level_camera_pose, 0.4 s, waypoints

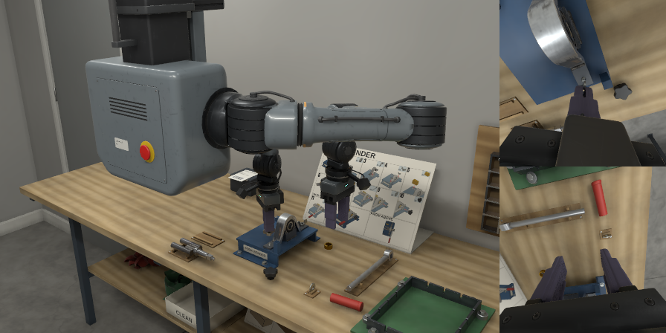R 220 610 1252, 0 100 0, -66 0 -75, 52. L 37 705 1412, 1 100 0, 26 0 -96, 2. Base. Camera 818, -1 34 94, 100 3 0
R555652563500600500434500425052 L509676603501600500526500404002 B500500500

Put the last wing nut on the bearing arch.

L510682602500600500529500404000
